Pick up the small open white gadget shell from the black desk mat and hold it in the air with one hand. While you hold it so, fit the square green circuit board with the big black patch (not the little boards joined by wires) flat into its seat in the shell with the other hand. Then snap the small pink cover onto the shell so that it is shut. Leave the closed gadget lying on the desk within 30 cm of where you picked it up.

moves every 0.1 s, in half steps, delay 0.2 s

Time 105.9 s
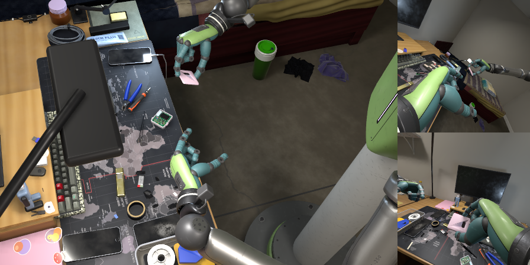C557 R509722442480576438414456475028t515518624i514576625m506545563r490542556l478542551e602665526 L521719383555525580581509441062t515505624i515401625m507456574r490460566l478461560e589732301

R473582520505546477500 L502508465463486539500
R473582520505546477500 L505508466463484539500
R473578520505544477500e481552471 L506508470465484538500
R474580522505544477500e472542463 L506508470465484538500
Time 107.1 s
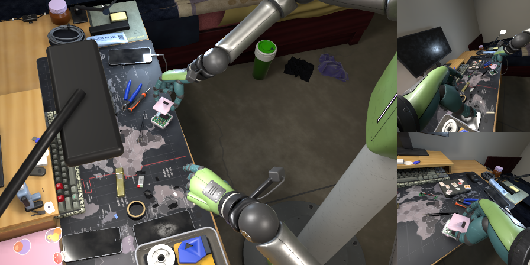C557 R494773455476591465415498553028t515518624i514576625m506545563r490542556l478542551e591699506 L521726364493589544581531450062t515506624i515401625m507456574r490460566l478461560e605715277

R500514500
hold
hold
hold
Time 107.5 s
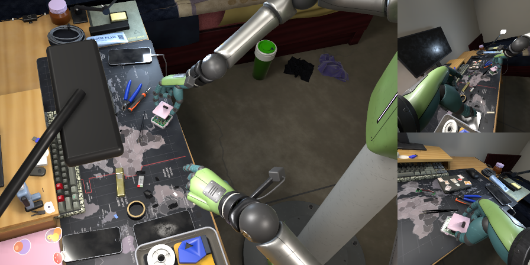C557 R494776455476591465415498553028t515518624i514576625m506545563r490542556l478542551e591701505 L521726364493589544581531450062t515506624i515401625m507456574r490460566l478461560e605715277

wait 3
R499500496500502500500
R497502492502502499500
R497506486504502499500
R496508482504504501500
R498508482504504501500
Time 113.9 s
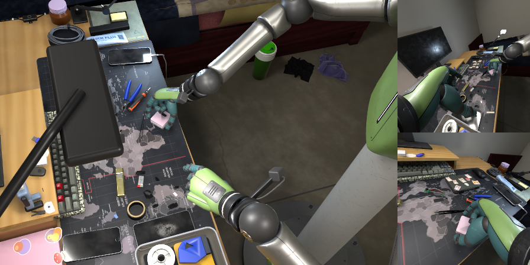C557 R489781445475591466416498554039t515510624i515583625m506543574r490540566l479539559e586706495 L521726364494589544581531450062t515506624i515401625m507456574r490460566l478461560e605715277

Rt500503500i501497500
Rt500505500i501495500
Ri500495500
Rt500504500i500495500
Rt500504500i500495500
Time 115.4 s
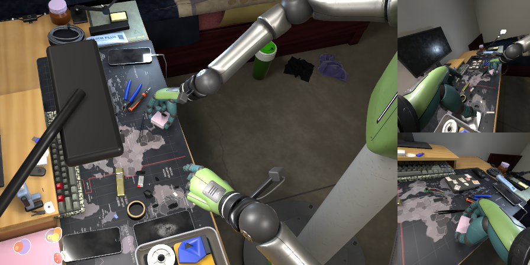C557 R489781445475591466416498554029t515516624i515576625m506544569r490540561l479540556e587706495 L521726364494589544581531450062t515506624i515401625m507456574r490460566l478461560e605715277

Rt500499500i500501500r500500501l500499501
Ri500501500
Rt500498500i500502500
Rt500497500i500503500
Rt500496500i500504500
Rt500498500m500500502r500500501l500500501
Ri500502500m500500503r500500502l500500502
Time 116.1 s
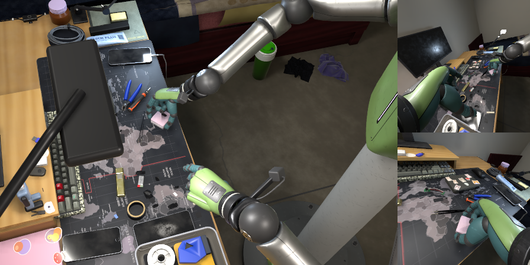C557 R489781445475591466416498554036t515512624i515581625m506543570r490540562l478539557e587706495 L521726364494589544581531450062t515506624i515401625m507456574r490460566l478461560e605715277

Rm500500504
Rr500500502l501500502
R500496500r500500502
R500490500
R501480504
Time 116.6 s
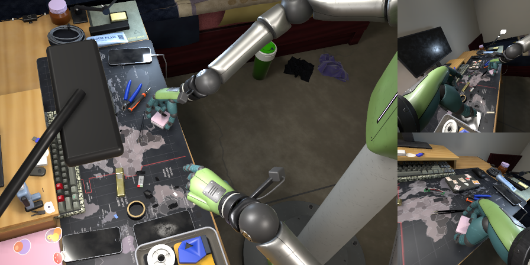C557 R489781445475591466416498554036t515511624i515582625m506543574r490540564l479539559e587706495 L521726364494589544581531450062t515506624i515401625m507456574r490460566l478461560e605715277

R506476511
R513472519
R518472526
R512482517
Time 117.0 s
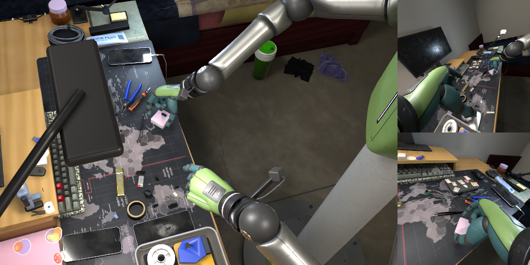C557 R490777446475591466416497554036t515511624i515582625m506543574r490540565l479539559e587704497 L521726364494589544581531450062t515506624i515401625m507456574r490460566l478461560e605715277

hold
hold
hold
hold
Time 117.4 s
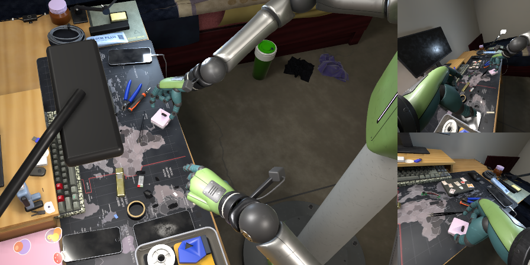C557 R492773450475591466416497554036t515511624i515582625m506543574r490540566l479539559e589702502 L521726364494589544581531450062t515506624i515401625m507456574r490460566l478461560e605715277

hold
Rt505502500i501504500m500500502
Rt530518499i502519498m499499515r500499507l500500501
Rt551541486i505538489m498528545r498506532l500499513
Rt549562468i508548479m497581544r494546553l493521540
Rt520570455i508537480m499602516r488596531l483564538
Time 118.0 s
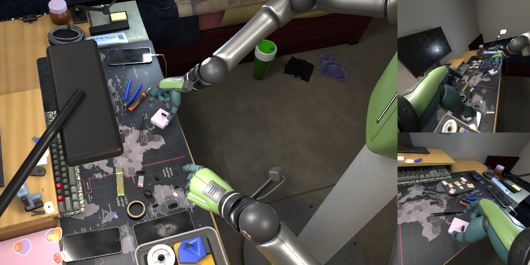C557 R492773450475591466416498554033t533519625i516593625m506542583r491539570l479539560e589702502 L521726364494589544581531450062t515506624i515401625m507456574r490460566l478461560e605715277

Rt491557461i507520486m500579487r491593503l478580513
Rt483534475i504509492r499561479l484562488
Rt493511491i501501500m500508494r501520485l494526484
Rt497495504i494479516m500479513r501497502l499505496
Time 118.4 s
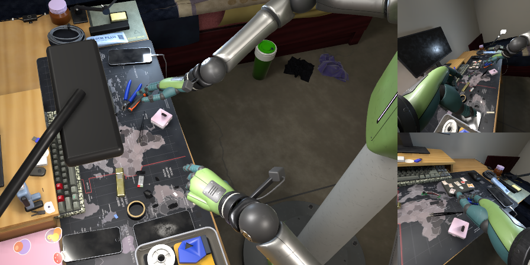C557 R492773450475591466416498554029t565596578i525637603m504644611r479632609l460606599e589702502 L521726364494589544581531450062t515506624i515401625m507456574r490460566l478461560e605715277

Rt494478513i491445527m500431515r504451520l502484510
Rt482465513i492421521m501403482r508410500l512441511
Rt471455503i497431506m502422454r509411462l519423481
Rt472462495i501457497m502464454r505448451l515440462
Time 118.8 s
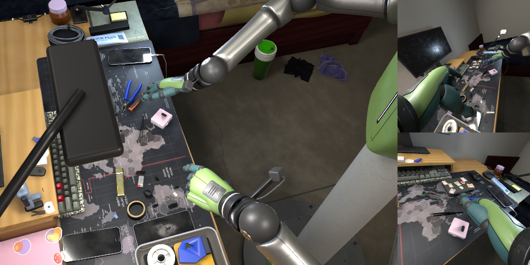C557 R492773450475591466416498554000t555590585i518604624m504601626r483613618l459610596e589702502 L521726364494589544581531450062t515506624i515401625m507456574r490460566l478461560e605715277

Rt481476495i501485497m501493477l510477464
Rm500499492r501498490l504497485
Rt495496498i500497499m500500497r500500494l501500494
R500500500503498503500t497498498i500497499r500500495l500500496
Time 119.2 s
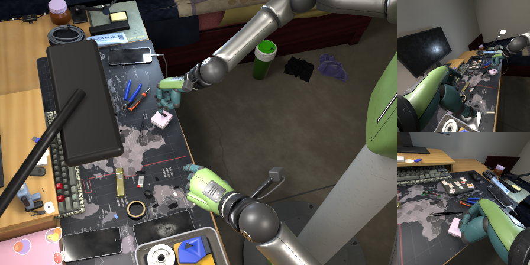C557 R492773450475591466416498554000t525547583i517551625m506544576r490540572l477539565e589702502 L521726364494589544581531450062t515506624i515401625m507456574r490460566l478461560e605715277

R500500500508496506500
R501502497518492508500
R502504495527486511500e494498494
R502504495533484516500e495500491
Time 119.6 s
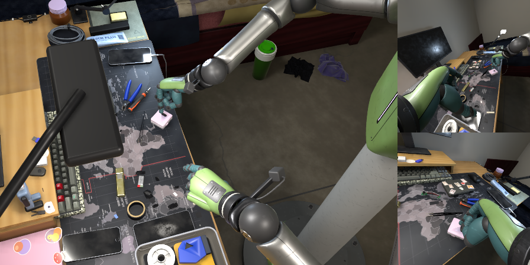C557 R492773450473591470415493552000t522545581i517548625m506544574r490540566l477539560e589702502 L521726364494589544581531450062t515506624i515401625m507456574r490460566l478461560e605715277

R503504497534484518500e497506491
R504508494531486516500e499510490
R502510495524490513500
R501512497515494507500
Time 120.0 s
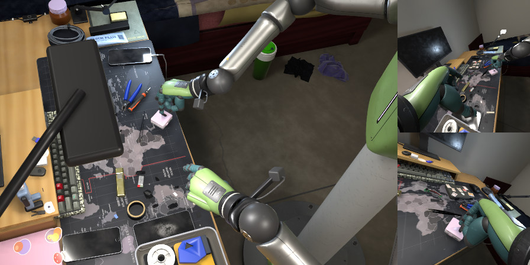C557 R492774450465593489412472538000t521545580i517548625m506544574r490540566l477539560e589703501 L521726364494589544581531450062t515506624i515401625m507456574r490460566l478461560e605715277

R500510500
R500506500
hold
hold
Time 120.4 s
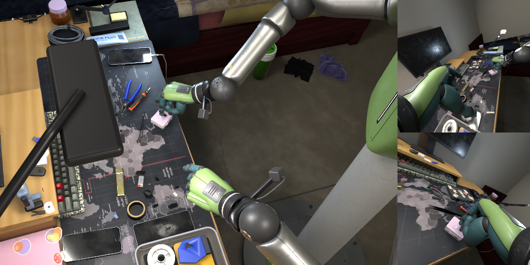C557 R492776449461592496412464532000t521545580i517548625m506544574r490540566l477539560e588705499 L521726364494589544581531450062t515506624i515401625m507456574r490460566l478461560e605715277

R501502502
R501506502
R500510500
R499510498
R500510500
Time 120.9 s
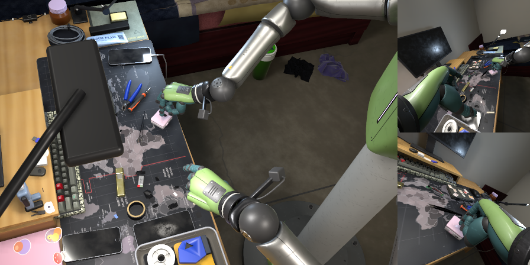C557 R492777450461592496412464532000t521545580i517548625m506544574r490540566l477539560e589705498 L521726364494589544581531450062t515506624i515401625m507456574r490460566l478461560e605715277

R500510500
R502512499i500499500
R502516499
R502520499
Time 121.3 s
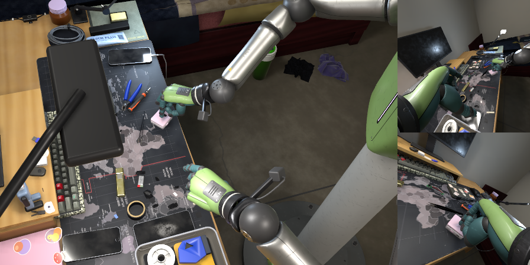C557 R492779450461592496412464532000t521545580i517548624m506544574r490540566l477539560e589706498 L521726364494589544581531450062t515506624i515401625m507456574r490460566l478461560e605715277

R502524499
R502528499i500501500
R503532501
R504536501
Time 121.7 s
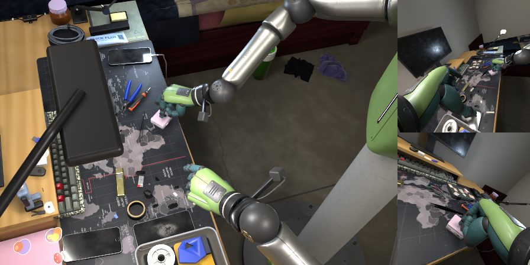C557 R492779450460592496413463532000t521544580i517547624m506544574r490540566l477539560e589707497 L521726364493589544581531450062t515506624i515401625m507456574r490460566l478461560e605715277

R504540501i500501500
R498502501500500500500
Ri499504501
Ri500501501
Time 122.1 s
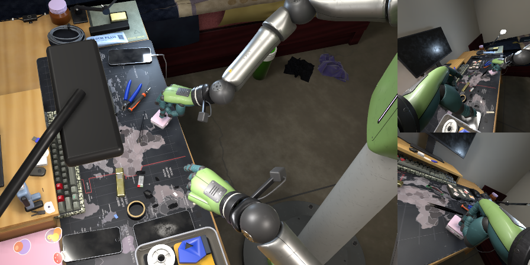C557 R492779450459591496413462532000t521544580i518546624m506544574r490540566l477539560e589708497 L522726364493589544581531450062t515506624i515401625m507456574r490460566l478461560e605715277

hold
Ri500503501
hold
R499502498i500501500
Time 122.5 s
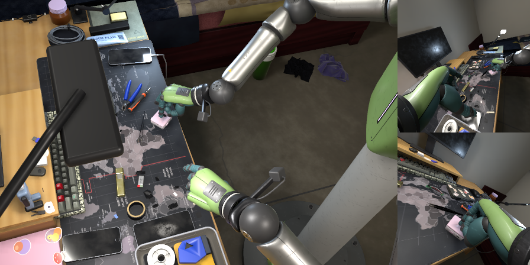C557 R492779450459591496413462532000t521544580i518547624m506544574r490540566l477539560e589708497 L521726364494589544581531450062t515506624i515401625m507456574r490460566l478461560e605715277

R499492498
R500482500
R500472500i500499500
R500470500i500498500e494478513
R500474500i500499500
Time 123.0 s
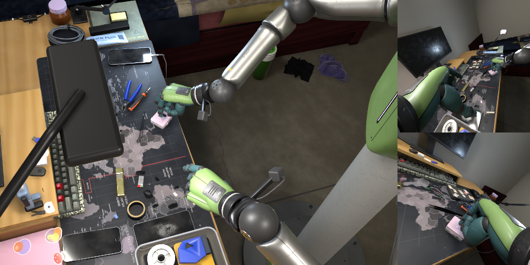C557 R492776450459591496413463532000t521544580i518547624m506544574r490540566l477539560e589706499 L521726364494589544581531450062t515506624i515401625m507456574r490460566l478461560e605715277

R499480503i500501500
hold
R500496500
hold
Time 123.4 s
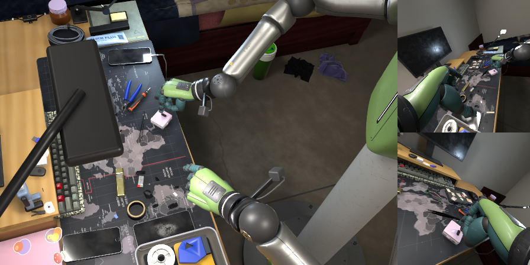C557 R492772450459591496413463532000t521544580i518547624m506544574r490540566l477539560e589704500 L521726364494589544581531450062t515506624i515401625m507456574r490460566l478461560e605715277

Ri499502501
R500498500
R502490499
R506478500
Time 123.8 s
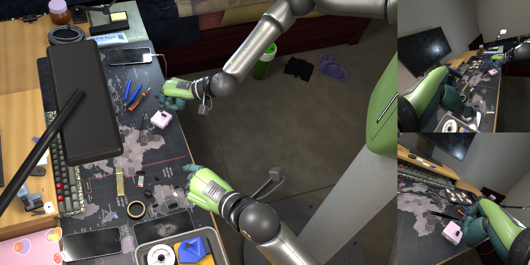C557 R492771450459591496413463532000t521544580i517547624m506544574r490540566l477539560e589703500 L521726364494589544581531450062t515506624i515401625m507456574r490460566l478461560e605715277

R511464502502498499500
R522452507502496499500
R536442511504492499500e517460547
R548436517506486500500e525452557
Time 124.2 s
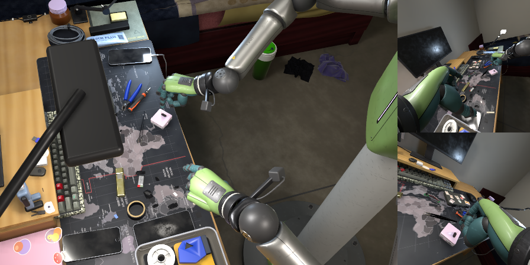C557 R494765450459591496413462531000t521544580i517548625m506544574r490540566l477539560e589701503 L521726364494589544581531450062t515506624i515401625m507456574r490460566l478461560e605715277

R561438521509482501500e535450564
R569438526511480500500
R571440526511478500500
R569442526510478499500
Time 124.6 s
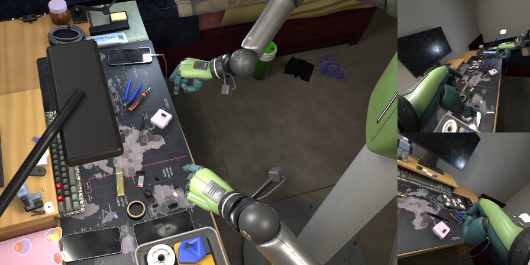C557 R505752454459591497410460519000t521544580i517548625m506544574r490540566l477539560e595692515 L521726364494589544581531450062t515506624i515401625m507456574r490460566l478461560e605715277

R564446524510480499500e552450551
R551456518508482499500e544456540
R536470513506488500500e533470527
R522482507503492501500
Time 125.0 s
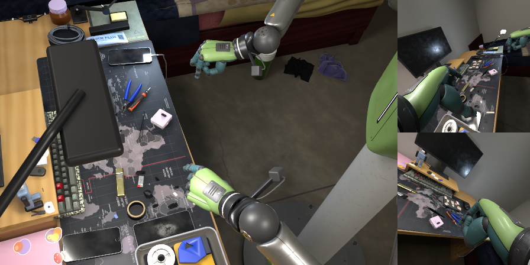C557 R521739460460591498409460500000t521545580i517548625m506544574r490540566l477539560e609679529 L521726364494589544581531450062t515506624i515401625m507456574r490460566l478461560e605715277

R510492503500496500500
hold
hold
hold
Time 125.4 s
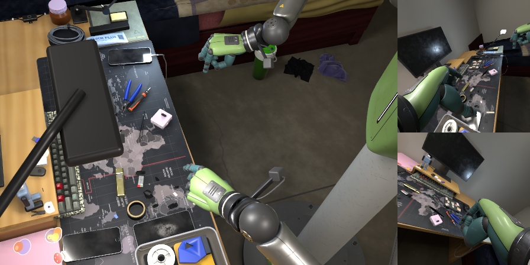C557 R524736461459591498409459497000t521545580i517548625m506544574r490540566l477539560e612677531 L521726364494589544581531450062t515506624i515401625m507456574r490460566l478461560e605715277

Rt499500504i499505502m500500502
Rt498496523i499516504m499502516r500499507l501499502
Rt496476541i500535504m498514536r500502528l501499519
Rt495452538i501546500m498545546r498530552l498516542
Rt496448521i503537498m499558534r497558547l493550544
Rt498468505i504524496m500548515r498558526l492562524
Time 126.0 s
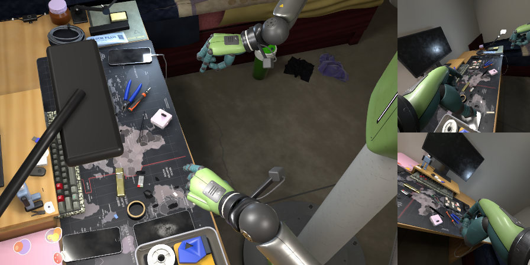C557 R524736461459591498409459497012t518534612i516572629m505549601r490538585l479536571e612677531 L521726364494589544581531450062t515506624i515401625m507456574r490460566l478461560e605715277

Rt499485498i504514496l496548502
Rt500494499i502507498m500508500r501515498l501520495
Rr500509499l502507496
Rr500507499l501505497
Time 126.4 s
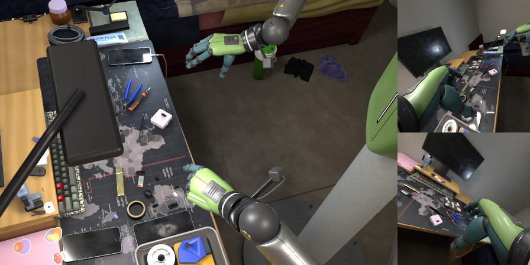C557 R524736461459591498409459497096t515491624i520602625m504604626r487597623l471595607e612677531 L521726364494589544581531450062t515506624i515401625m507456574r490460566l478461560e605715277

hold
Rm500501499
hold
hold
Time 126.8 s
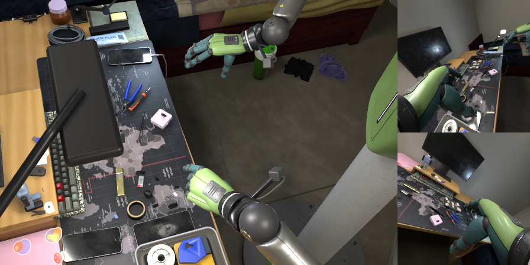C557 R524736461459591498409459497096t515488623i521606624m504606626r488606621l473602604e612677531 L521726364494589544581531450062t515506624i515401625m507456574r490460566l478461560e605715277

hold
hold
hold
hold
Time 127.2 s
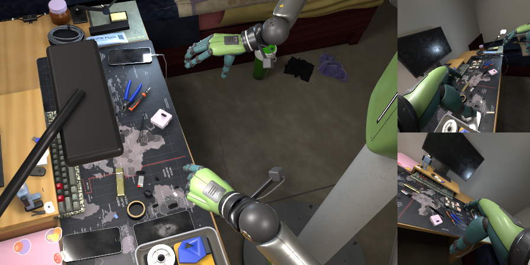C557 R524736461459591498409459497096t516488623i521606624m504607625r487607621l473603603e612677531 L521726364494589544581531450062t515506624i515401625m507456574r490460566l478461560e605715277

hold
hold
hold
hold
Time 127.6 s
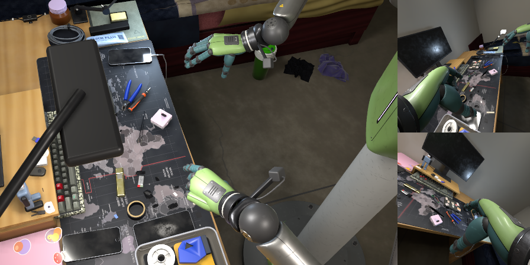C557 R524736461459591498409459497096t516488623i521606624m504607625r488607621l473603603e612677531 L521726364494589544581531450062t515506624i515401625m507456574r490460566l478461560e605715277

done
